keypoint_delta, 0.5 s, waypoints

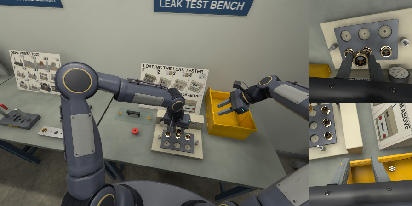R 338 513 428, -52 84 19, 26 -6 96, 41. L 120 568 334, 21 98 -4, -89 21 40, 30. Base. Camera 702, 0 73 68, 100 0 0

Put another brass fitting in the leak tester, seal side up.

R547560570543520470535528472 L472565479476496495423517519 B500500500
